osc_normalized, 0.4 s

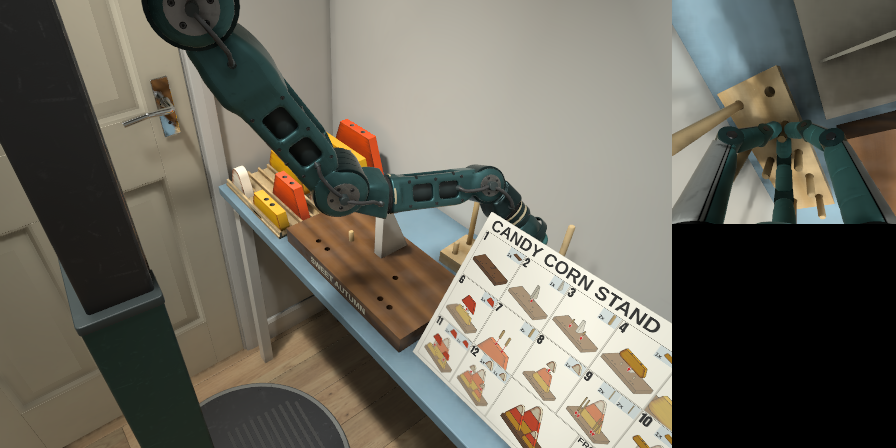R 561 -204 57, 9 -9 -99, -69 71 -13, 6, tips 0 -12 151, 8 5 151, -10 6 151. Base. Camera -94 -629 780, 39 67 -63, 86 -51 -2

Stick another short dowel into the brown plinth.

[0.001, 0.000, 0.162, 0.000, 0.000, 0.000, 0.74, 0.000, 0.014, -0.011, -0.011, -0.006, -0.009, 0.018, -0.013, -0.020, 0.000, 0.000, 0.000]
